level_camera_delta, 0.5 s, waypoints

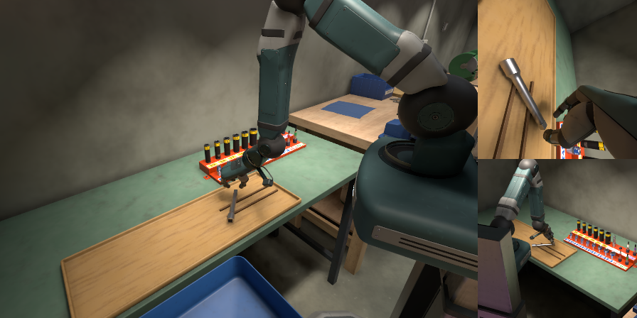R -27 502 710, 3 90 44, -100 0 7, 16, tips 16 25 124, 16 69 126, 6 43 74. Base. Camera 554, -1 49 87, 100 3 0

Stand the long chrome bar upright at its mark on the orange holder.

R500527503499502500498t500500500i500498499m500500500 B500500500
